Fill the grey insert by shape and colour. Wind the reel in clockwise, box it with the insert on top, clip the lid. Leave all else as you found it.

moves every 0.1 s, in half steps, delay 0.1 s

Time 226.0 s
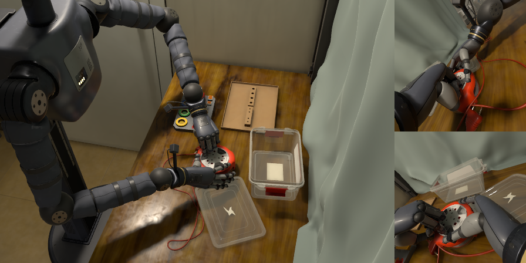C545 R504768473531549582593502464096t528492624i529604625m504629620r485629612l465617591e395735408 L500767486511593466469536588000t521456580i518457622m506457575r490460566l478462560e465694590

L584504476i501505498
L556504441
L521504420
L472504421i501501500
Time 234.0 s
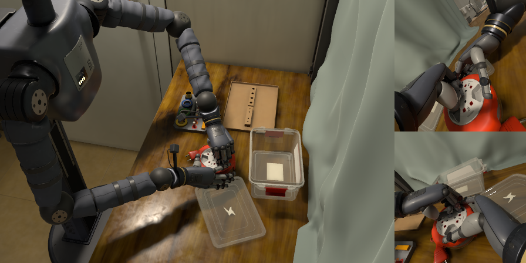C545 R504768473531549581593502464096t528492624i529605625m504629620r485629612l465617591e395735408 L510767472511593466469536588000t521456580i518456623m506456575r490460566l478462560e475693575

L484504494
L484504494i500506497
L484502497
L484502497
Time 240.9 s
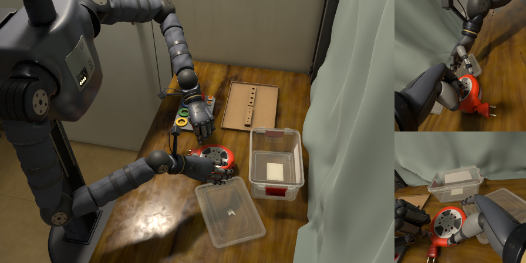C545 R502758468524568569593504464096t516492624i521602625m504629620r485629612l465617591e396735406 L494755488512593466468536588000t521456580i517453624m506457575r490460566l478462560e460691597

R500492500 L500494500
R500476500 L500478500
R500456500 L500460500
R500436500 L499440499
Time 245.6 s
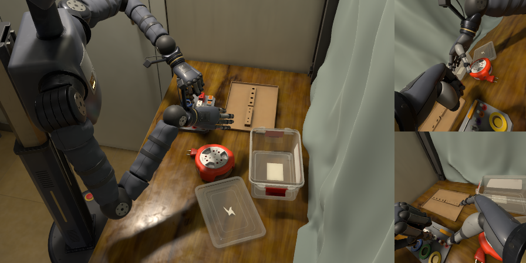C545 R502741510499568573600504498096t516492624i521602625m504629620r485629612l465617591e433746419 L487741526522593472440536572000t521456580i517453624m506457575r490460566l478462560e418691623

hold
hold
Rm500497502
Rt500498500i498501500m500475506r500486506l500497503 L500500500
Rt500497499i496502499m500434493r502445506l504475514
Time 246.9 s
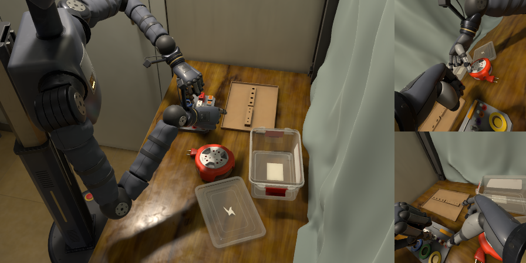C545 R502741510499568573600504498071t515488623i516605624m506543576r490540567l478539561e432745419 L487741526522593472440536572000t521456580i517453624m506457575r490460566l478462560e418691623

hold
Le494514497
Le486532495
Le480544493
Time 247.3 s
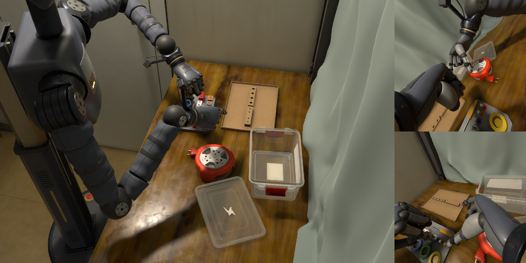C545 R502741510499568573600504498072t515488623i516605624m506544574r490540566l479539560e432745419 L487741526522593472440536572000t521456580i517453624m506457575r490460566l478462560e418692622

Le478548488
Le478550486
Le478552483
Le476554479
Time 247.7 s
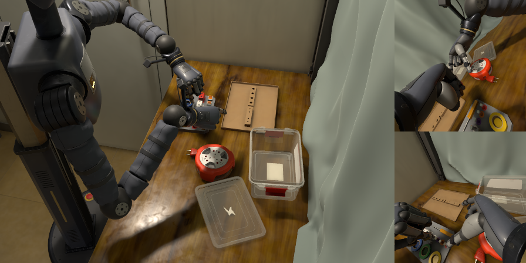C545 R502741510499568573600504498072t515488623i516605624m506544574r490540566l479539560e433745419 L487741526522593472440536572000t521456580i517453624m506457575r490460566l478462560e413702620

Le477556474
Le477560469
Le477562463
Le477562457
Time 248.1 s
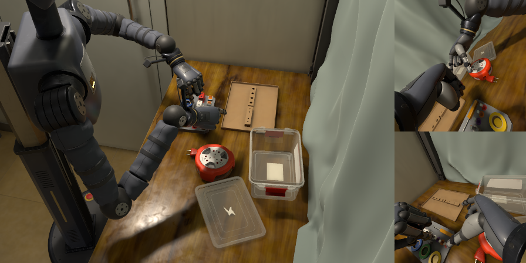C545 R502741510499568573600504498072t515488623i516605624m506544574r490540566l479539560e432746419 L487741526522593472441536572000t521456580i517453624m506457575r490460566l478462560e408714615

Le478564450
Le480564442
Le481564434
Le485562427
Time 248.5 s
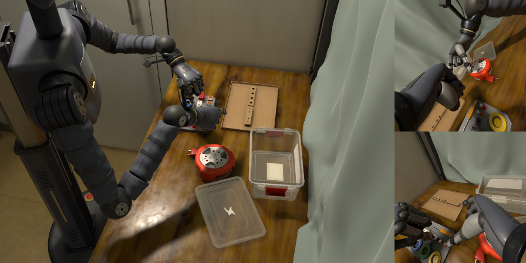C545 R502741510499568573600504498072t515488623i516605624m506544574r490540566l479539560e432745419 L487741526522593472440536572000t521456580i517453624m506457575r490460566l478462560e403728604

Le486558420
Le491542432
hold
hold
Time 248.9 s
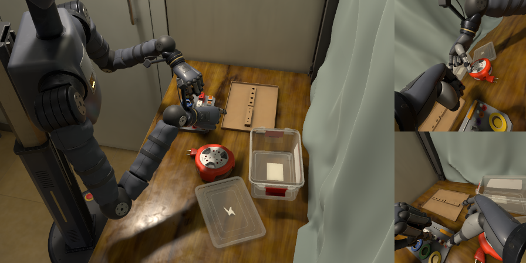C545 R502741510499568573600504498072t515488623i516605624m506544574r490540566l479539560e432745419 L487741526522593472440536572000t521456580i517453624m506457575r490460566l478462560e400740588

hold
hold
hold
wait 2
R501502493494494500500t500508501i500486501 L497496519501498501500
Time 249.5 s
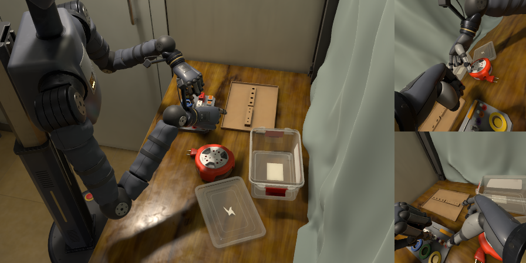C545 R502741510499568573600504498072t515488623i516605624m506544574r490540566l479539560e432745419 L487741526522593472440536572000t521456580i517453624m506457575r490460566l478462560e400740588

R503504484487488499500t500511501i500483501 L496492540503494503500
R507504477483484498500t500512501i500485501 L495488563506490505500e487484529
R510506471479480497500t499512500i499487500 L493484577507488507500e483478536
R511508467476476497500t500512500i500487500 L490480585507488507500e482472543
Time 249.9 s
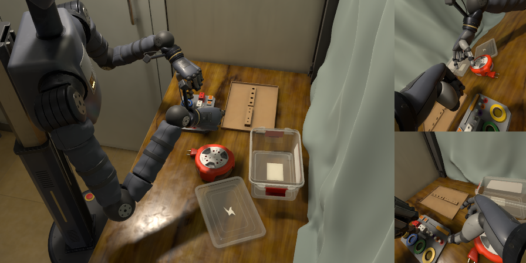C545 R502742506494574567600503505053t515498624i516589625m506544574r490540566l479539560e437743415 L486739535521595476437533570000t521456580i517453624m506457575r490460566l478462560e398738592

R510508466474474496500t500513500i500488500 L490480591509488508500e481470545
R508508467473474494500t500512500i500495500 L492482592508486510500
R508508467474476493500t500506500i500499500 L492482592508486510500
R508508467475476491500t500509499i501488498m500500499r500500499l500500499 L489482593508486510500
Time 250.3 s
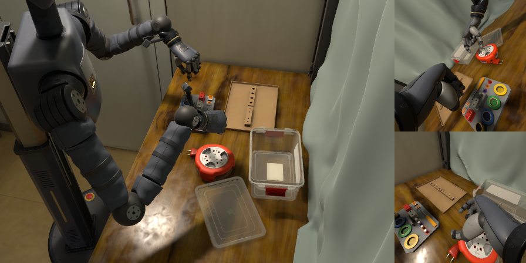C545 R504744498486586550597502523032t515513624i515576625m506544574r490540566l479539560e446736407 L484735554518597483428525565000t521456580i517453624m506457575r490460566l478462560e394732601

R508508467475476491500t500501500i500498500m500500501r500500501l500501500 L489480593508486510500
R508508467477476490500m500500501r500500501l500501500 L490482591508486510500e487468532
R507510466478474488500t500501500r500500501l500500501 L492482592508486510500e489470527
R507510466477474487500t500502500 L492482592508486510500e490466529
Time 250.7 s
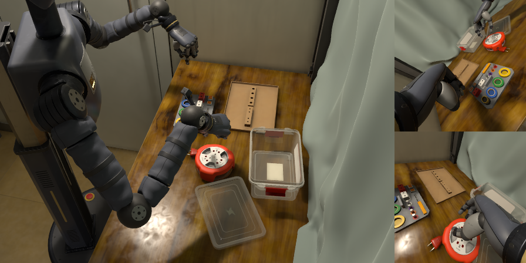C545 R506747490485594530591502540025t515518624i516572625m506544574r490540566l479539560e451730402 L482731575513599490420516558000t521456580i517453624m506457575r490460566l478462560e389724609

R507510466478476486500 L492480592508488510500e491464527
R505514467478476486500 L492482592508488510500e494466524
R507522468479476484500l500500499 L490482588508486510500e497466524
R506536473484480485500 L493484577506488508500e498470520
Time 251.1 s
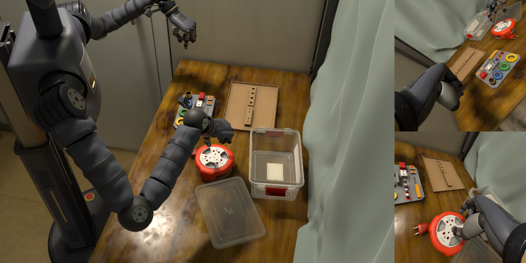C545 R508750482491599511582501557024t515520624i515574625m506544575r490540566l479539560e453725396 L480727596506600496414508550000t521456580i517453624m506457575r490460566l478462560e387717615

R503546476487484488500 L495488565505490507500e501474517
R501544484493490493500 L495494550505492507500e499480513
R500536494497496497500 L497498533e502488507
R501520499 L499498516501498501500
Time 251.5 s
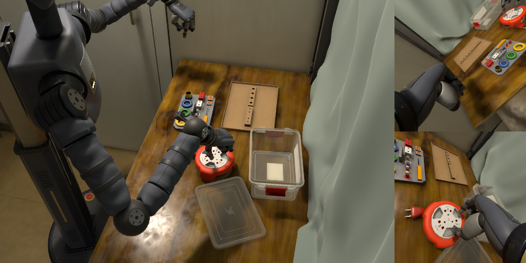C545 R509758477499600500574500567024t515520624i515574625m506544575r490540566l478539559e451724392 L478725611501600499410501544000t521456580i517453624m506457575r490460566l478462560e387712619

R500506500 L499500504
hold
hold
R500512500
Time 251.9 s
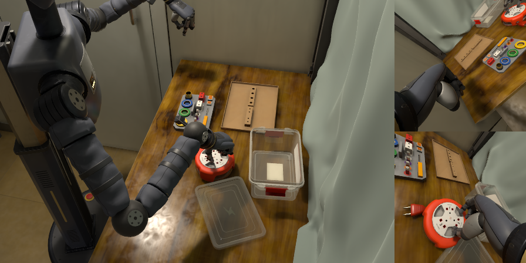C545 R509761477500600500574500567024t515520624i515574625m506544575r490540566l478539559e450724392 L478724613500600500410500543000t521456580i517453624m506457575r490460566l478462560e387711619

R499524501
R497526500
R499522499
R500512500
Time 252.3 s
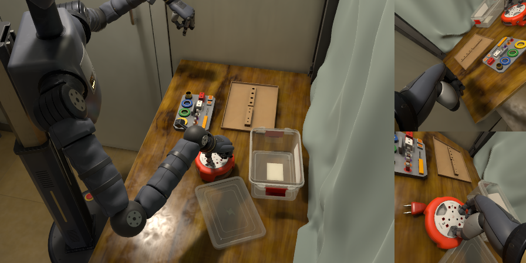C545 R509765477500600500574500567024t515520624i515574625m506544575r490540566l478539559e448725393 L478724613500600500410500543000t521456580i517453624m506457575r490460566l478462560e387711619

hold
R500500500
hold
Rt500504500i500496500
hold
Rt500504500i500495500
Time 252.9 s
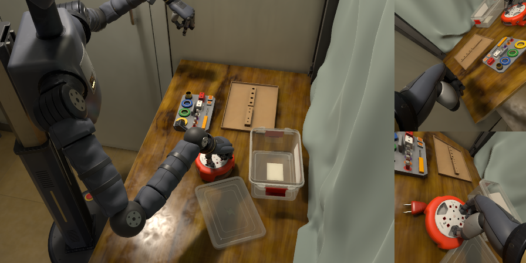C545 R509766477500600500574500567021t515521624i515572625m506544575r490540566l478539559e448726393 L478724613500600500410500543000t521456580i517453624m506457575r490460566l478462560e387711619

Rt500499500i500495500
Rt500499500i499500500
Rt501510498i501491498m500500498r500500498l501500499
Rt501517496i502484495m500500497r500500497l501500497
Rm500500497r500500497
Rt502515497i502485496m500500497r500500497l501500497
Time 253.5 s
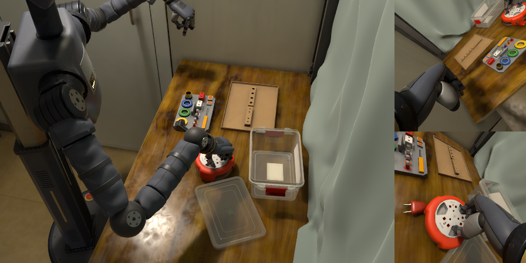C545 R509767477500600500574500567017t515524624i516568625m506544573r490540565l479539558e448726393 L478724613500600500410500543000t521456580i517453624m506457575r490460566l478462560e387711619

Rm500500497r500500497
Rm500500497r500500497l501501498
Rm500500497r500500497l500500498
hold
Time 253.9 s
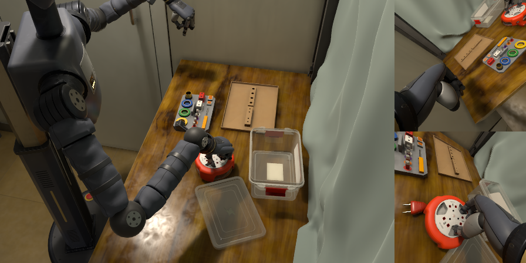C545 R509767477500600500574500567016t515525624i516568625m506544569r490540561l479539555e448726393 L478724613500600500410500543000t521456580i517453624m506457575r490460566l478462560e387711619

R500496500m500500497r500501497l500500498
R500484500
R500468500t502516496i502483496m500500497l500501498
R500442500t502520494i503480494m500501497r500501498
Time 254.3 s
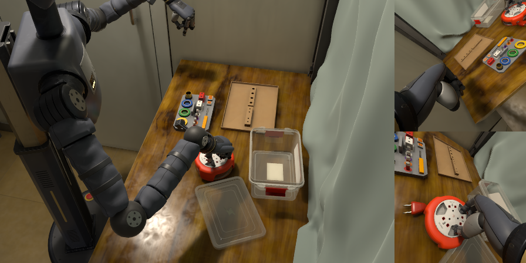C545 R509765477500600500574500567016t515525624i516568625m506544565r490540558l479540553e448726393 L478724613500600500410500543000t521456580i517453624m506457575r490460566l478462560e387711619

R500422500t502523493i503477492l500501499
R500408500t503527491i503474490r500501499l500501499
R501406501t504530489i504471488r499502499
R501406501t504533487i505468486l500501500
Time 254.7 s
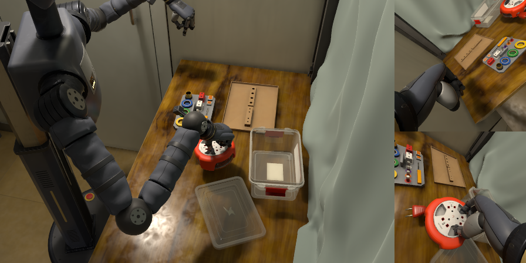C545 R509748477500600500574500567015t515526624i515567625m506545563r490541556l478541551e453722392 L478724613500600500410500543000t521456580i517453624m506457575r490460566l478462560e387711619

R500408500
R504408498500504500500
R512414495501508501500i504468486
R532434488503518503500
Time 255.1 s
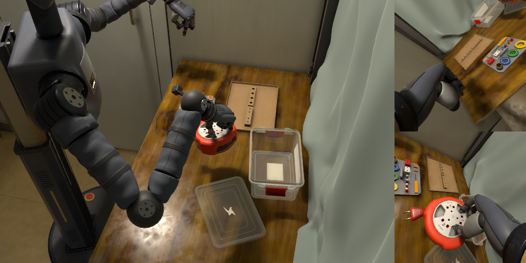C545 R510728476500600500575500566014t514527624i518567625m506545563r490543556l478542551e461715394 L478724613500600500410500543000t521456580i517453624m506457575r490460566l478462560e387711619

R549456482503530503500
R557478479504536504500t506532487
R558494477504536504500
R556502477504534501500
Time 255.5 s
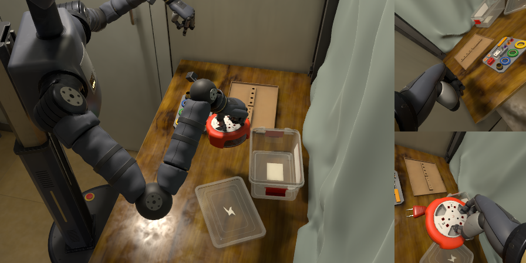C545 R520721473497600504588501547015t515526624i515567625m506545563r490543556l478542551e466712397 L478724613500600500410500543000t521456580i517453624m506457575r490460566l478462560e387711619

R556500477506534500500
R556498477506536500500
R557500479504536501500
R557500479504536501500
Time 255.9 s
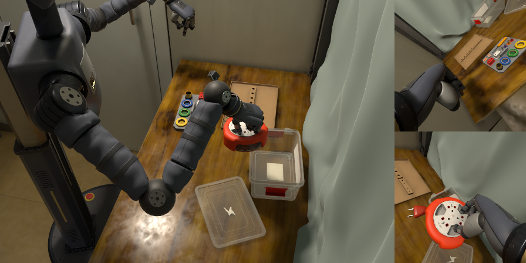C545 R533721468498600508597500522015t515526624i515567625m506545563r490543556l478542551e468711400 L478724613500600500410500543000t521456580i517453624m506457575r490460566l478462560e387711619

R557500479506536500500
R556500477507536498500
R554500476506534500500
R551498479504532498500
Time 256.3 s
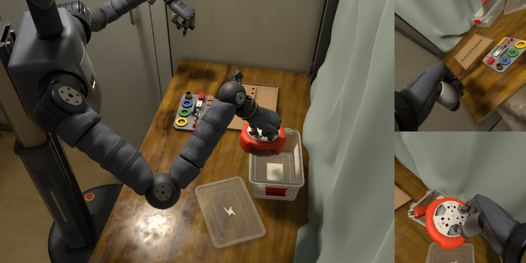C545 R546722463500599513600501496015t515526624i515567625m506545563r490543556l478542551e471711404 L478724613500600500410500543000t521456580i517453624m506457575r490460566l478462560e387711619

R544500484504528498500
R532506488504522498500
R522506490503516497500
R510504495
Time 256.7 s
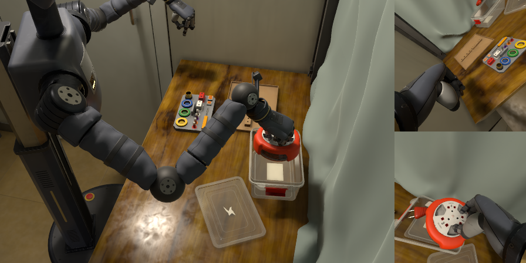C545 R555724460503599515597501477015t515526624i515567625m506545563r490543556l478542551e474710409 L478724613500600500410500543000t521456580i517453624m506457575r490460566l478462560e387711619

hold
hold
hold
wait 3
R499494499
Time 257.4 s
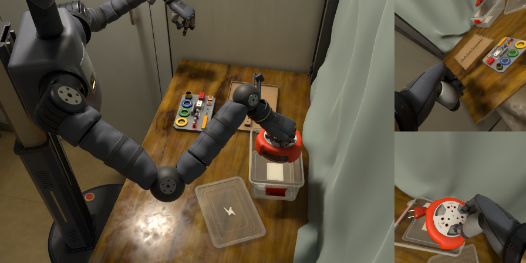C545 R556724459504599515597500475015t515526624i515567625m506545563r490543556l478542551e474710409 L478724613500600500410500543000t521456580i517453624m506457575r490460566l478462560e387711619

hold
hold
R499496501
hold
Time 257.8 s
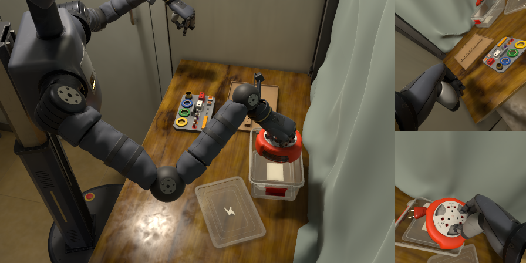C545 R556724459504599515597500475015t515526624i515567625m506545563r490543556l478542551e474710409 L478724613500600500410500543000t521456580i517453624m506457575r490460566l478462560e387711619

hold
hold
R499516504496500502500
R500538508493500502500
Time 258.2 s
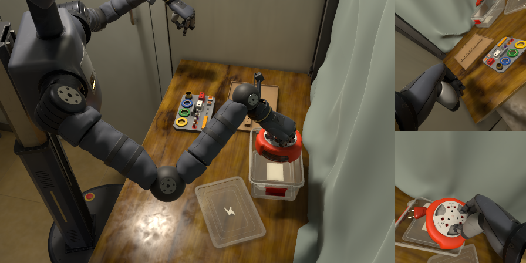C545 R556724460504599515597500475015t515526624i515567625m506545563r490543556l478542551e474710410 L478724613500600500410500543000t521456580i517453624m506457575r490460566l478462560e387711619

R501552511493500502500
R500556508496500502500e492514503
R499558504e489516498
R499558499500500500500
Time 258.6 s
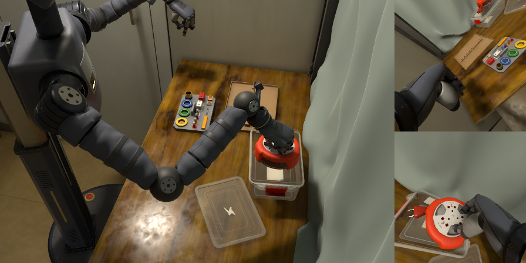C545 R556736461502599510597500475015t515526624i515567625m506545563r490543556l478542551e473713411 L478724613500600500410500543000t521456580i517453624m506457575r490460566l478462560e387711619

R499558499
R499558499t503532487
R497558500
R499558499
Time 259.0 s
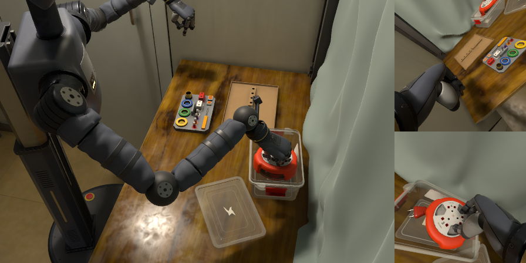C545 R556750461502599510597500476015t515526624i515567625m506545563r490543556l478542551e470718411 L478724613500600500410500543000t521456580i517453624m506457575r490460566l478462560e387711619

R499556499
R500550500
R499540501
R499526501
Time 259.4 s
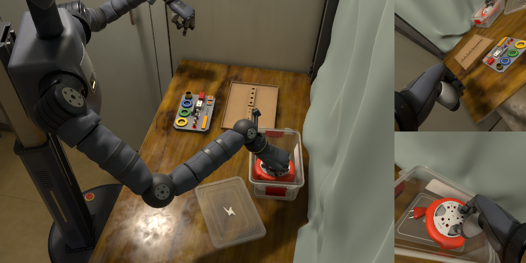C545 R556762461502599510597501475014t514526624i515567625m506545563r490543556l478542551e467722413 L478724613500600500410500543000t521456580i517453624m506457575r490460566l478462560e387711619

R499510499
hold
R499498499
hold
hold
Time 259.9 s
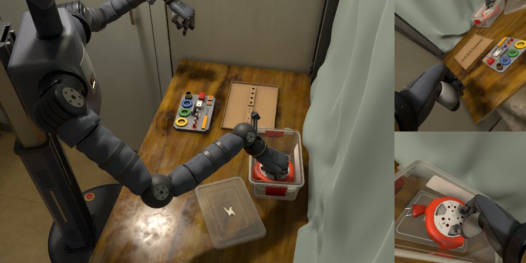C545 R556765461502599510597500475014t514526624i515567625m506545563r490543556l478542551e466723413 L478724613500600500410500543000t521456580i517453624m506457575r490460566l478462560e387711619

hold
Rt502517495i503483495
R500496500t499500500i500499500
Rt500499500i500501500
Rt500498500i500503500
Rt501497500i500503500
